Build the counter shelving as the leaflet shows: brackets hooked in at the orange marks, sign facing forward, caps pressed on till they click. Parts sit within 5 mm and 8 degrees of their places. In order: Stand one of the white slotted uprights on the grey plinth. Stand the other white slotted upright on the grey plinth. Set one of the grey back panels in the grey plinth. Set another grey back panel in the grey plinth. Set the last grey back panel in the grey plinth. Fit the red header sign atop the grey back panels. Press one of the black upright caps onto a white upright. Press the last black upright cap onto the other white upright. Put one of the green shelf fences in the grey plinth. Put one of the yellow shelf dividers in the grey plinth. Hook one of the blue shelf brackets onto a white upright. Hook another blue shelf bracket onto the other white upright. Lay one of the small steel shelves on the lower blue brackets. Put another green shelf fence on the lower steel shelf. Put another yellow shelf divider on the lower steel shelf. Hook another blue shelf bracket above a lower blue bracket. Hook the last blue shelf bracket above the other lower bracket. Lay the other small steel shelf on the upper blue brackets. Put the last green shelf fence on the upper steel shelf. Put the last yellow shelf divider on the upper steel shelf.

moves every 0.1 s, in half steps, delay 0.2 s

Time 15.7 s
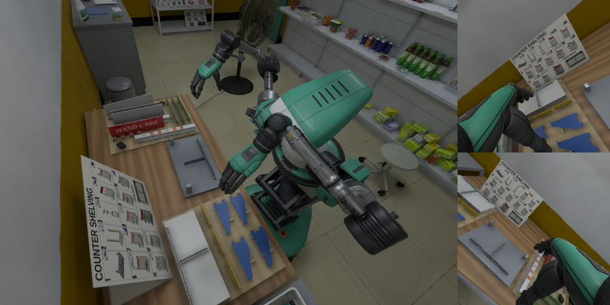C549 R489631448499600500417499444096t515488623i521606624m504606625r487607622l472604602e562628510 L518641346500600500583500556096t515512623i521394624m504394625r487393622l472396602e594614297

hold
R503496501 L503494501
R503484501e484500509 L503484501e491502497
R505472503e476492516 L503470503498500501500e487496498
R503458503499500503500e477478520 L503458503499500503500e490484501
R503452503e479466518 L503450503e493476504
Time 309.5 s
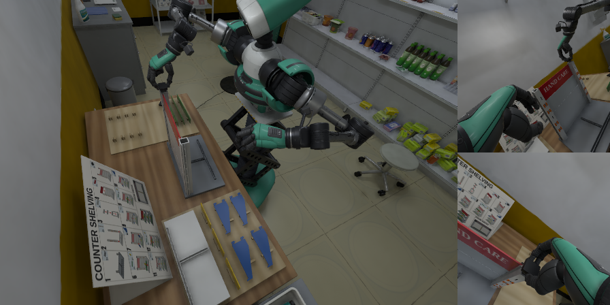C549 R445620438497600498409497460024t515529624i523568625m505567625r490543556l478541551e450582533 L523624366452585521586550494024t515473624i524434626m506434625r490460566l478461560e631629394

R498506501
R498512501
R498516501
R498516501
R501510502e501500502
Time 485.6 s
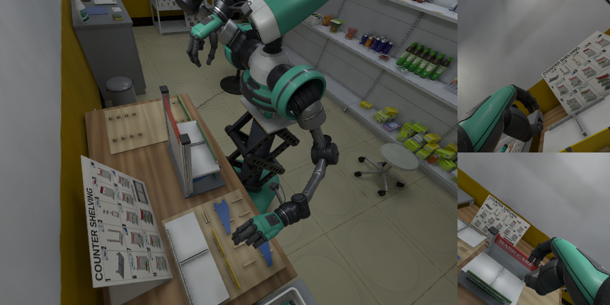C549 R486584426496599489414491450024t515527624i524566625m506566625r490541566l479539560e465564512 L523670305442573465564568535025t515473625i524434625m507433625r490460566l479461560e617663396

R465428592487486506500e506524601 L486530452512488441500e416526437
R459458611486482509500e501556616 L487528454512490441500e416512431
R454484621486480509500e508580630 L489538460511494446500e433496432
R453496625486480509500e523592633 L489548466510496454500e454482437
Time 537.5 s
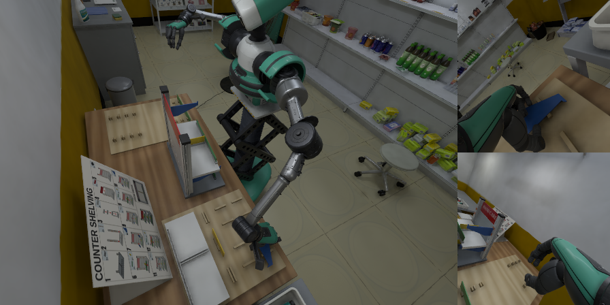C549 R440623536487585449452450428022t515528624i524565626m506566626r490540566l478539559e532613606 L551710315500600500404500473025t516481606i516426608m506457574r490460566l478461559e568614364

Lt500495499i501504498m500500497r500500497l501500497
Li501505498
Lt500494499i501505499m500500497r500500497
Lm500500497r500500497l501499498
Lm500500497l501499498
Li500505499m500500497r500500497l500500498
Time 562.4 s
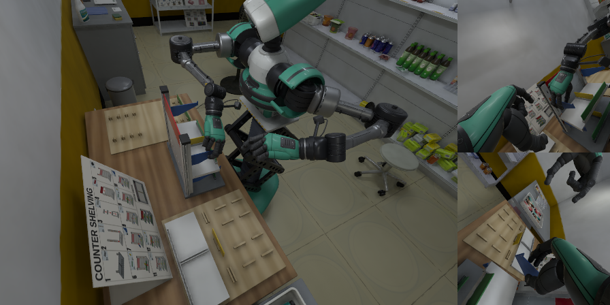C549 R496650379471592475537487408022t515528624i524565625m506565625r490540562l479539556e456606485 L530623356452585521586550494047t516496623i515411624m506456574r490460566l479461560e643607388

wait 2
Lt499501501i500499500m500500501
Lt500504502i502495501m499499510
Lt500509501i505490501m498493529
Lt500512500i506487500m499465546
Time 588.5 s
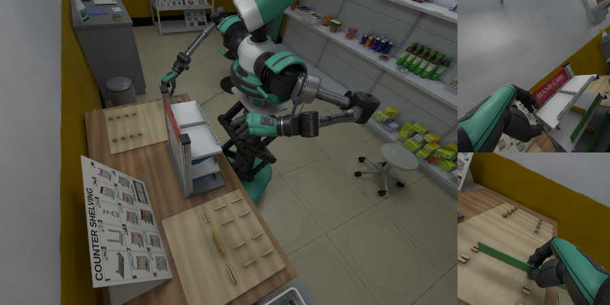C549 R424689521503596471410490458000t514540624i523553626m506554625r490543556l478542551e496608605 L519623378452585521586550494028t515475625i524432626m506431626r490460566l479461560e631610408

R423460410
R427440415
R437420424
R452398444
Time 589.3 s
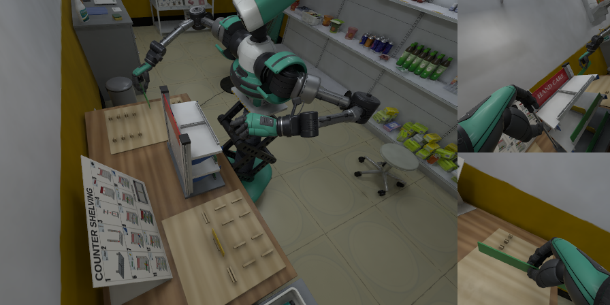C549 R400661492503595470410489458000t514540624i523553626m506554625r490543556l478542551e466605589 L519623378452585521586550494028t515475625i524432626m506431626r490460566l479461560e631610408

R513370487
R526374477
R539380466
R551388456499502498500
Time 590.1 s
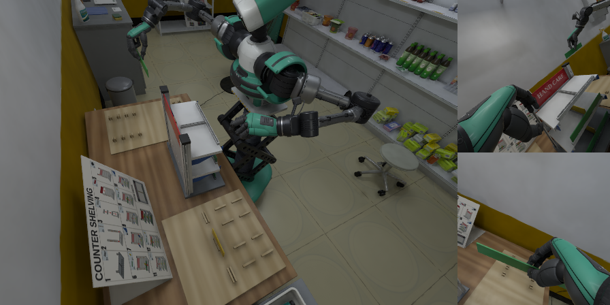C549 R413612481502595470409489459000t514540624i523553625m506554625r490543556l478542551e463594585 L519623378452585521586550494028t515475625i524432626m506431626r490460566l479461560e631610408

R595478420
R599492416e477448438
R601496416e480442429
R601498416499502498500e483440417
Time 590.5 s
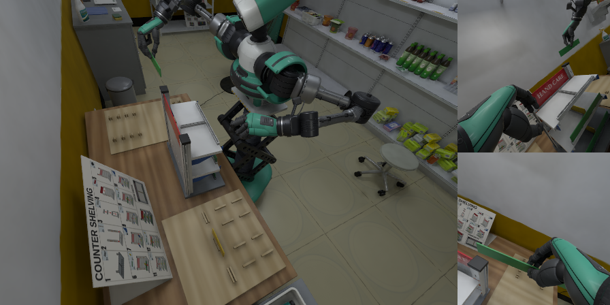C549 R431604466502595470409489459000t514540624i523553625m506554625r490543556l478542551e457584575 L519623378452585521586550494028t515475625i524432626m506431626r490460566l479461560e631610408

R601498416e485444406
R599498416e492444401
R601500416500500500500e502444392
R599504416e511448387
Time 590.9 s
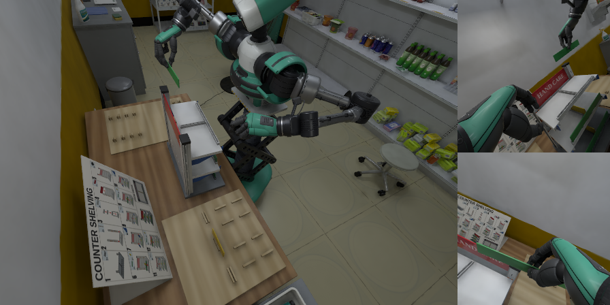C549 R452604448503595470409490460000t514540624i523553625m506554625r490543556l478542551e454572559 L519623378452585521586550494028t515475625i524432626m506431626r490460566l479461560e631610408

R601510416e518456384
R597522419e525466384
R594536422498502501500e530476382
R581558433e530490393
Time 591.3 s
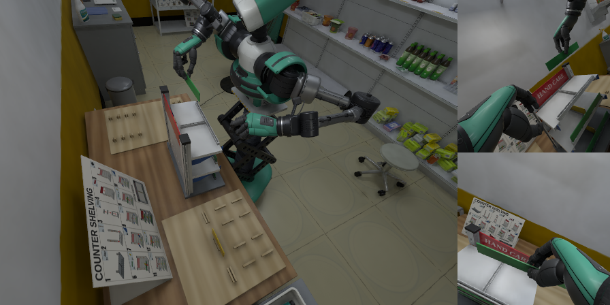C549 R473606431503595470409490460000t514540624i523553625m506554625r490543556l478542551e455561536 L519623378452585521586550494028t515475625i524432626m506431626r490460566l479461560e631610408

R564580447e524504408
R536596469e509518434
R513596489e498524456
R501580502e494522475
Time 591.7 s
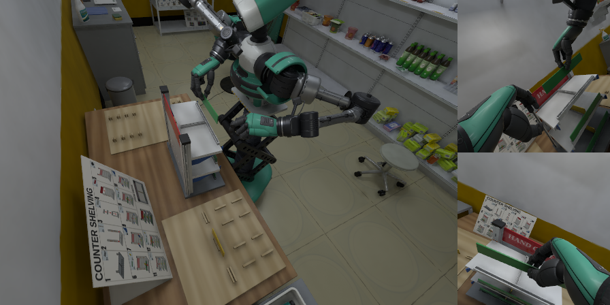C549 R488619418503595470409490461000t514540624i523553625m506554625r490543556l478542551e461559514 L519623378452585521586550494028t515475625i524432626m506431626r490460566l479461560e631610408

R499558504e494516483
R501530502
hold
hold
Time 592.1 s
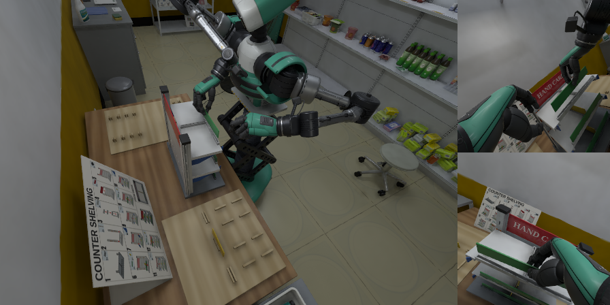C549 R489634418503595470409490460000t514540624i523553625m506554625r490543556l478542551e461563506 L519623378452585521586550494028t515475625i524432626m506431626r490460566l479461560e631610408

hold
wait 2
R502500499499502496500
R506500498498506494500
R508502499497508492500t503517493i498490496
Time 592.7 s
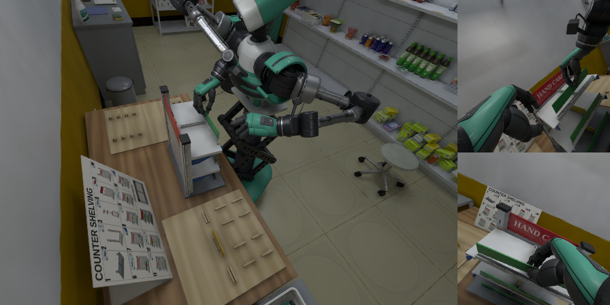C549 R489635418503595470409490460000t514540624i523553625m506554625r490543556l478542551e461563506 L519623378452585521586550494028t515475625i524432626m506431626r490460566l479461560e631610408

R508502499498506494500
R506500500499504496500
hold
hold
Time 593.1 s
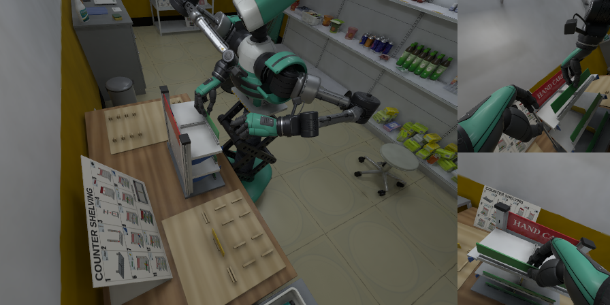C549 R490635417506595468407494465000t514540624i524553625m506554625r490543556l478542551e460564505 L519623378452585521586550494028t515475625i524432626m506431626r490460566l479461560e631610408

hold
R500508500
R501514502
R501516502
R499512504
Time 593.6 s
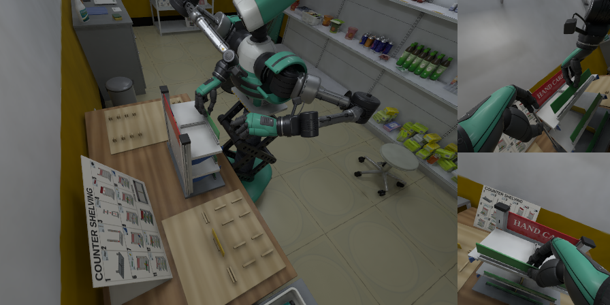C549 R490635417506594468406494465000t514540624i524553625m506554625r490543556l478542551e460564505 L519623378452585521586550494028t515475625i524432626m506431626r490460566l479461560e631610408

R497508505
R496504506503500501500
R497506503503500503500
R500508500505502503500
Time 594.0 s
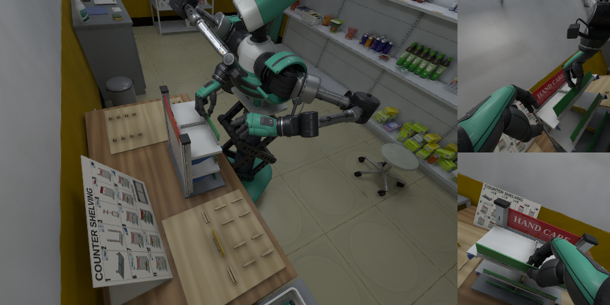C549 R490638418506594468406495465000t514540624i524553625m506554625r490543556l478542551e460565504 L519623378452585521586550494028t515475625i524432626m506431626r490460566l479461560e631610408

R501512496507500496500
R498512494506500492500
R497510497504500492500
hold
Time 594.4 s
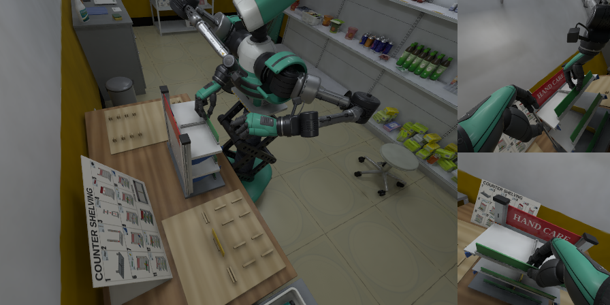C549 R490640418506596471406496465000t514540624i524553625m506554625r490543556l478542551e460566503 L519623378452585521586550494028t515475625i524432626m506431626r490460566l479461560e631610408

hold
hold
hold
hold
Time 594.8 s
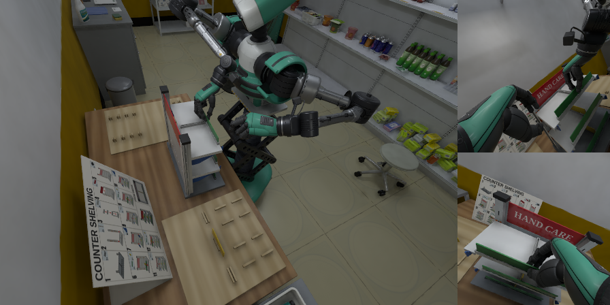C549 R490641418509596473406499465000t514540624i524552625m506553625r490543556l478542551e459567503 L519623378452585521586550494028t515475625i524432626m506431626r490460566l479461560e631610408

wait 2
Rt501510497i499495498m500496498
Rt500501500i500499500m500499500
Rt500499500i500501500m500501500
Rt500499500i500502500m500502500
Rt500499499i500503500m500503500
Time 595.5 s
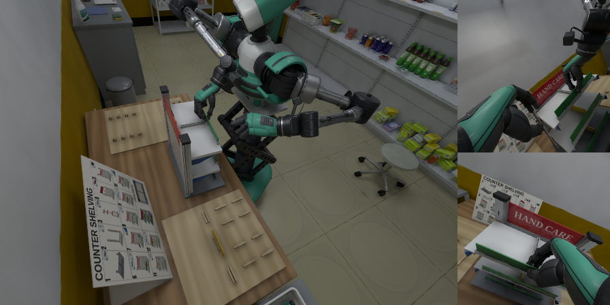C549 R490641418509596473406499465000t514539625i524553626m506553625r490543556l478542551e459567503 L519623378452585521586550494028t515475625i524432626m506431626r490460566l479461560e631610408

Rt500498499i500503500m500504500
Rt501492499i500509500m500510501r500499502l500499501
Rt501490500i500511500m500510501r500498506l501498505
R500498500r500499504l500499504
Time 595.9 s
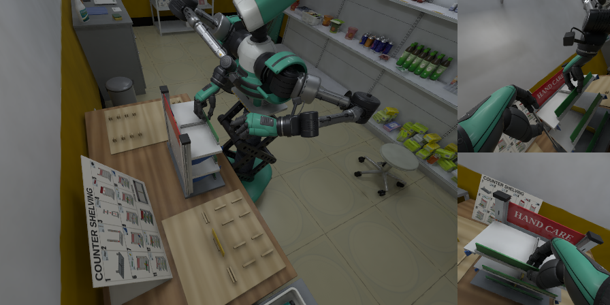C549 R490641418509596473406499465004t514537624i524555626m506556624r490543556l478542551e459567503 L519623378452585521586550494028t515475625i524432626m506431626r490460566l479461560e631610408

Rr500497504l500500504
Rm501503501r500498504l500499504
Rm501501500l501499504
Rm501501500
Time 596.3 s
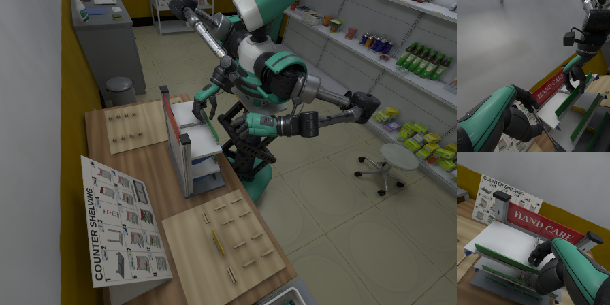C549 R490641418509596473406499465023t515528624i524566625m506565625r490541561l478540555e459567503 L519623378452585521586550494028t515475625i524432626m506431626r490460566l479461560e631610408

Rm500501500r500500502
Rl500500501
Rr500501501
Rr500501501
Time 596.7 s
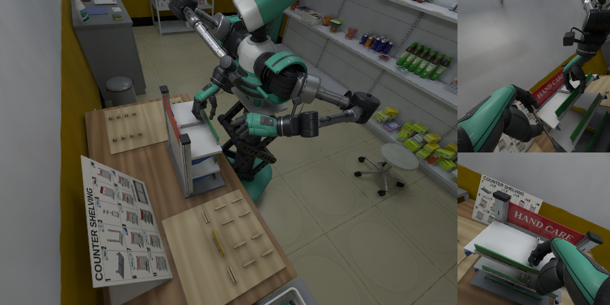C549 R490641418509596473406499465024t515527624i524566626m507566625r490539565l479539559e459567503 L519623378452585521586550494028t515475625i524432626m506431626r490460566l479461560e631610408

hold
hold
hold
R500476500m500499500e505486509 L497514484499496496500t500498500i500502500m500502500
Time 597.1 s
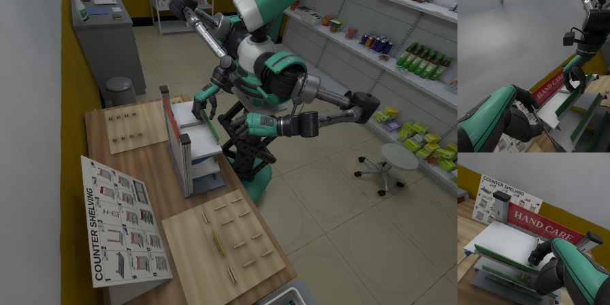C549 R490641418509596473406499465025t515527624i524566626m506567625r490540566l478539560e459567503 L519623378452585521586550494028t515475625i524432626m506431626r490460566l479461560e631610408

R500450500 L493530466499492492500
R500422500 L489548449499486490500
R500406500 L487558435498482488500
R499388498m500501500e512466530 L486566427497480484500
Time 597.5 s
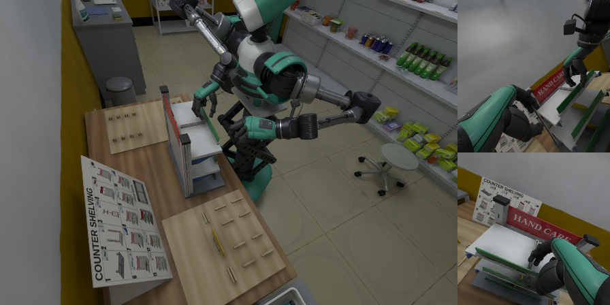C549 R490637418509596473406499465024t515527624i524566626m506566625r490540566l478539560e460565504 L519626375454587520588548496026t515474625i524433626m506433626r490460566l479461560e631609407

R499378498e516464530 L485570425496478482500
R498374501e518466528 L485570423494478483500
R498376507e515472527 L483570423494478483500
R493376517499496503500e513474534 L483568423495478485500
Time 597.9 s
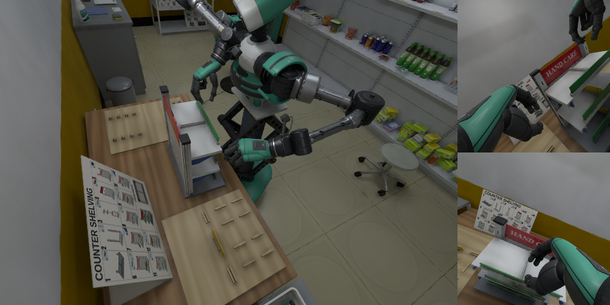C549 R490615418509596473406499465025t515527624i524566626m506566625r490540566l478539560e462559510 L516639360461591513592539507025t515473625i524434626m506433626r490460566l479461560e627604399

R487380532499494503500e506478544 L483570423497478484500
R479388551497492505500e499482561 L485570423496478482500
R472398568496490508500 L483568423494478483500
R467412583495488510500 L483570423494478483500
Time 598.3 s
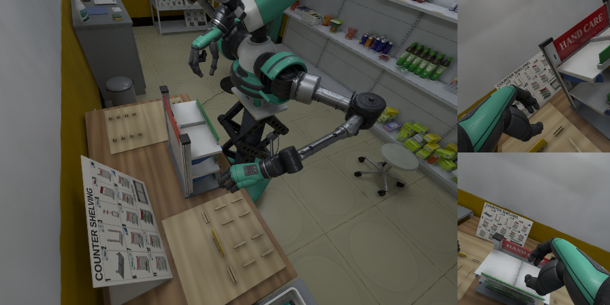C549 R488590421508596472407497464025t515527624i524566626m506567625r490540566l478539560e464554517 L513654344470595506594528520025t515473625i524434626m506433626r490460566l479461560e620600388

R463422590495488510500 L483570423495478485500
R460440600495486510500 L482570422495478485500
R456458608496484512500e481538614 L485570425495478485500
R454480614494482513500e484552623 L487572437496482487500
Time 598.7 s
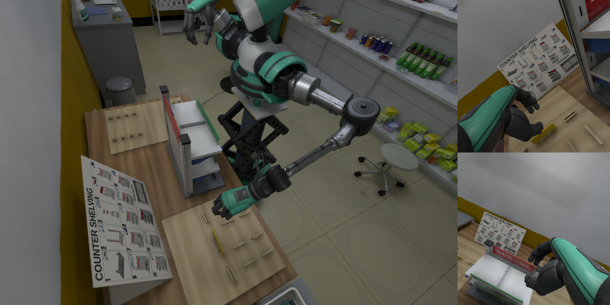C549 R482571437504595469410490457025t515527624i524566626m506567625r490540566l478539560e462553534 L510669329481598500593518533025t515473625i524434626m506433626r490460566l479461560e609599378

R453492617494482513500e489568626 L490574453496486489500
R453498619494482513500e499580623 L495562472
R453502619494484513500e512588618 L499548490
R453500619494484513500e528590615 L501524497
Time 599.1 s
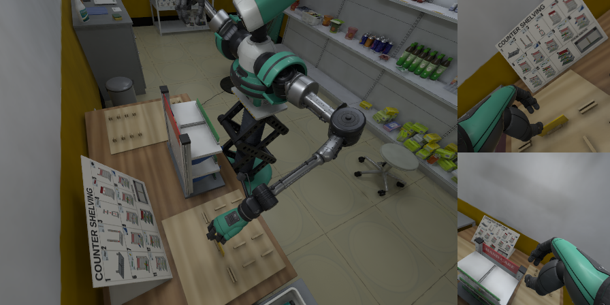C549 R473566459499594465417480447025t515527624i524566626m506567625r490540566l478539560e459563559 L507684316490599497589510544024t515473625i524434626m506433626r490460566l479461560e597603370

R453500619494482513500e544592608
R453500619494482513500e558592599
R451502618494482515500e566590585 L500500500
R451506618494484515500
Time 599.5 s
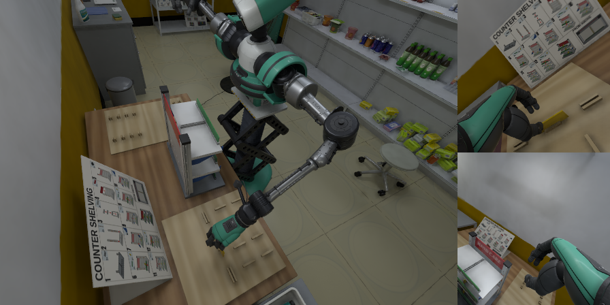C549 R463566483494592460426469440025t515527624i524566626m506567625r490540566l478539560e464582583 L507690315491600496589510545024t515473625i524434626m506433626r490460566l479461560e595605368

R452518615494484513500
R455536612494484513500e599578558
R457554605494484513500e602576540
R462570595494486513500e597578527
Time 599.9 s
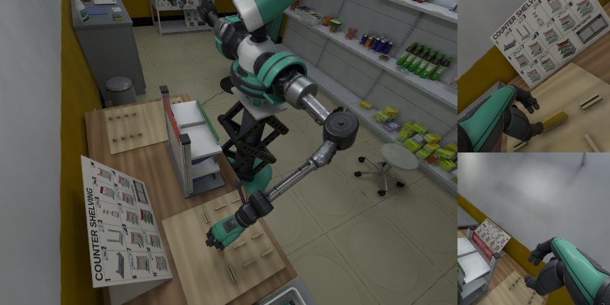C549 R453568507491589455437460433025t515527624i524566626m506567625r490540566l478539560e481600599 L507691315491600496589510545024t515473625i524434626m506433626r490460566l479461560e595606368

R465584585495488510500e592574516
R472598568497490509500e586568505
R480612553498492507500e581562496
R489618531e579556490
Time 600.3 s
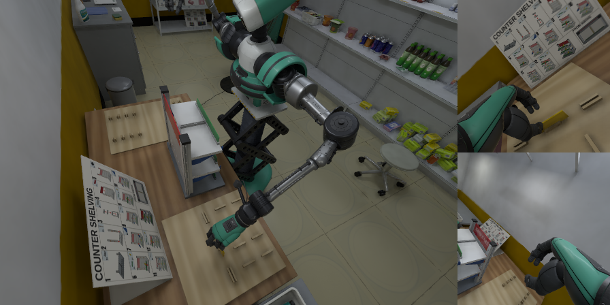C549 R445581527488586450448452430025t515527624i524566626m506567625r490540566l478539560e501616605 L507690315491600496589510545024t515473625i524434626m506433626r490460566l479461560e595606368

R494622515e573548486
R499618503e568540484
R502606499e559534482
R502582499
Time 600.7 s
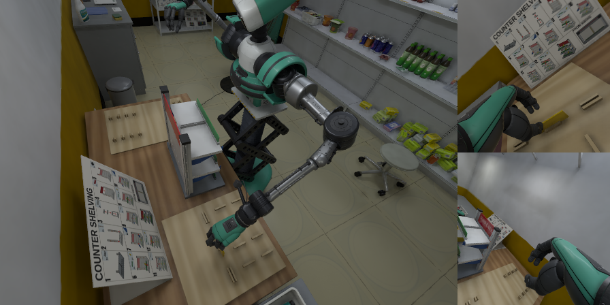C549 R442605534487585449452449428025t515527624i524566626m506567625r490540566l478539560e517628603 L507690315491600496589510545024t515473625i524434626m506433626r490460566l479461560e595606368

R501558502
R501528502
R500510500500500500500
hold
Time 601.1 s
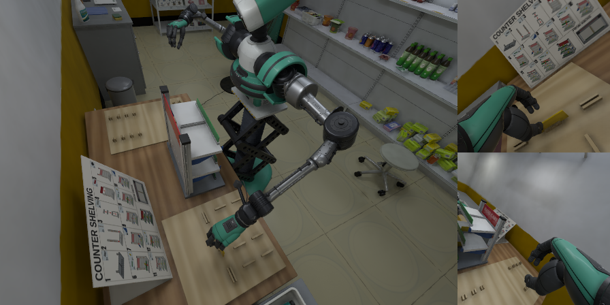C549 R442622534487585449452450428025t515527624i524566626m506567625r490540566l478539560e527633600 L507691315491600496589510545024t515473625i524434626m506433626r490460566l479461560e595606368

hold
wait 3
L501498497
hold
hold
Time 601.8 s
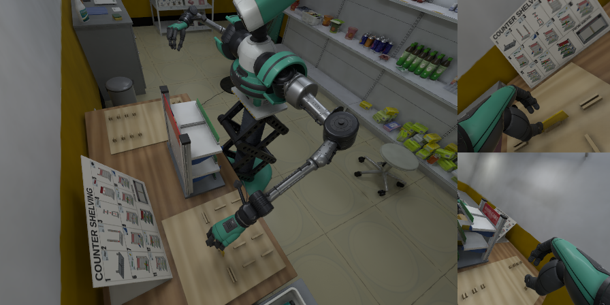C549 R442624534487585449452450428025t515527624i524566626m506567625r490540566l478539560e527633600 L507691315491600496589510545024t515473625i524434626m506433626r490460566l479461560e595606368

hold
L500516506
L501532510
L501540510499498498500
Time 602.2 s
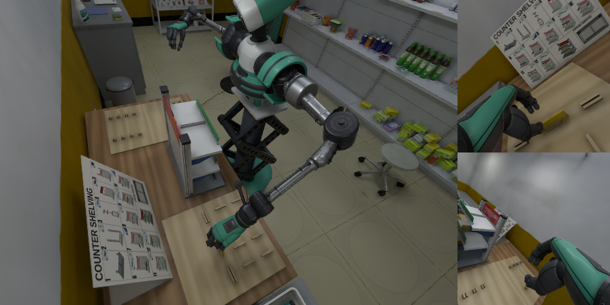C549 R442624534487585449452450428025t515527624i524566626m506567625r490540566l478539560e527633600 L507690314491600496589510545024t515473625i524434626m506433626r490460566l479461560e595606368

L502538506
L501534504
L502528499
L499516498
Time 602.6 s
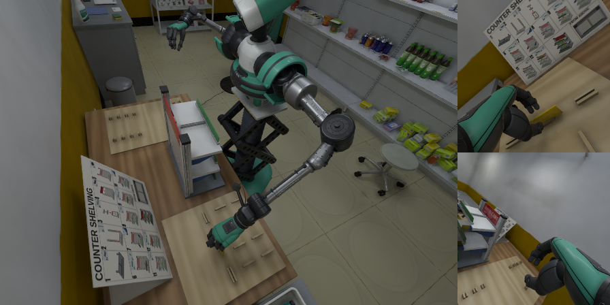C549 R442624534487585449452450428025t515527624i524566626m506567625r490540566l478539560e527633600 L508699316492600496588509546024t515473625i524434626m506433626r490460566l479461560e593607368

hold
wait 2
Lt500493500i500506500m500506500
hold
Lt500493499i500506499m500506499
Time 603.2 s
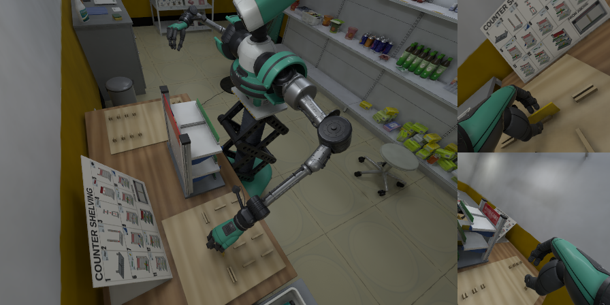C549 R442624534487585449452450428025t515527624i524566626m506567625r490540566l478539560e527633600 L508701316492600495588509546024t515473625i524434626m506433626r490460566l479461560e591608367

Lt500493499i500506499m500506499
Li500505500m500506500
Lt500496500
Lt500496500i500504500m500505500
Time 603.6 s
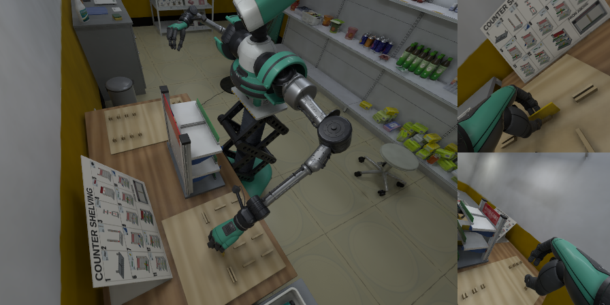C549 R442624534487585449452450428025t515527624i524566626m506567625r490540566l478539560e527633600 L508701316492600495588509546009t515465624i524441625m506441625r490460566l479461560e591608367

Lt500496500i500505500m500505500
Lt500498499i499501500m500502499
Lt501490496i498503498m500504497r500499498l500500498
Lt502483493i498506497m500507495r500500497
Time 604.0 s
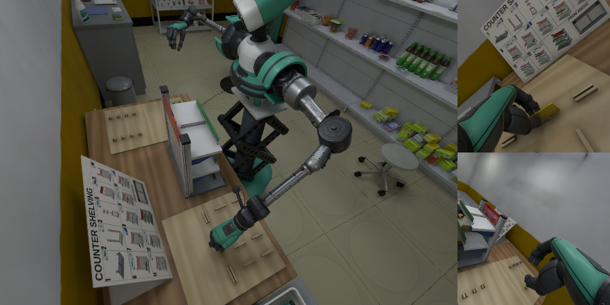C549 R442624534487585449452450428025t515527624i524566626m506567625r490540566l478539560e527633600 L508701316492600495588509546000t515461625i524446626m506446626r490460566l479461560e591608367

Lt502482493i498508497m499508496r500500497l501500497
Lm499509496r500500497
Li498508497r500500497l501499497
Lr500500497
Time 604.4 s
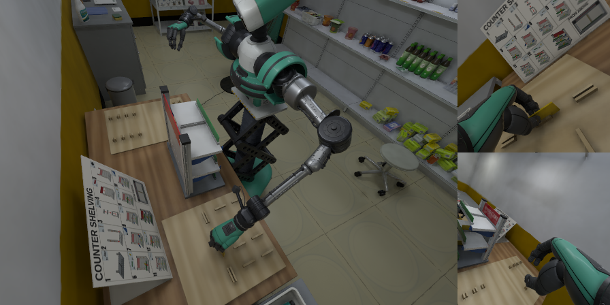C549 R442624534487585449452450428025t515527624i524566626m506567625r490540566l478539560e527633600 L508701316492600495588509546000t515459624i523446625m507446625r490460563l479461558e591608367

Lr500500497l500500498
Lr500500497l500500498
L500486500
L501462502r500499498l500499498
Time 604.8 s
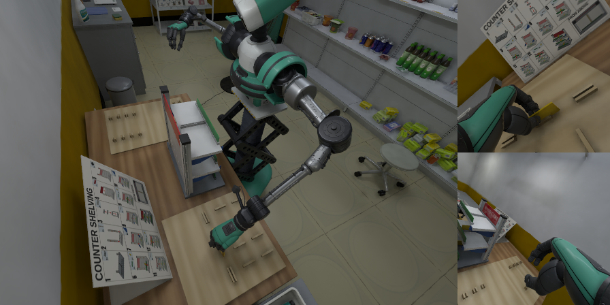C549 R442624534487585449452450428025t515527624i524566626m506567625r490540566l478539560e527633600 L508701316492600495588509546000t515459624i523446625m506447625r491460559l479460554e591608367

L501432502
L501404502
L500384500r499499499l500499499
L500374500
